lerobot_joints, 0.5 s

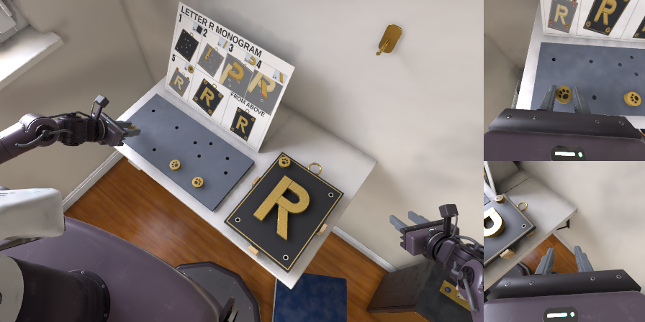R joints 78 93 -104 97 -28 19 -117, 489 -439 104, 54 39 -75, 59 -81 0, 40. L joints -39 69 13 112 -29 -15 -112, 460 377 53, 62 -17 -77, -28 -96 0, 32. Torso joints 743. Base. Camera 125 -172 906, 39 20 -90, 41 -91 -2
{"right_j1.pos": 78.5, "right_j2.pos": 92.9, "right_j3.pos": -104.4, "right_j4.pos": 96.8, "right_j5.pos": -27.6, "right_j6.pos": 19.2, "right_j7.pos": -117.0, "right_grip.pos": 36, "left_j1.pos": -38.6, "left_j2.pos": 68.9, "left_j3.pos": 13.3, "left_j4.pos": 112.5, "left_j5.pos": -29.3, "left_j6.pos": -14.7, "left_j7.pos": -112.4, "left_grip.pos": 29, "t1.pos": 742.5, "forward.pos": 0.0, "left.pos": 0.0, "turn_left.pos": 0.0}

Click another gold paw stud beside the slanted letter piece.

{"right_j1.pos": 78.5, "right_j2.pos": 92.9, "right_j3.pos": -104.4, "right_j4.pos": 96.8, "right_j5.pos": -27.6, "right_j6.pos": 19.2, "right_j7.pos": -117.0, "right_grip.pos": 36, "left_j1.pos": -39.4, "left_j2.pos": 68.7, "left_j3.pos": 14.2, "left_j4.pos": 113.8, "left_j5.pos": -29.7, "left_j6.pos": -15.5, "left_j7.pos": -112.0, "left_grip.pos": 0, "t1.pos": 742.5, "forward.pos": -0.1, "left.pos": 0.0, "turn_left.pos": 0.0}
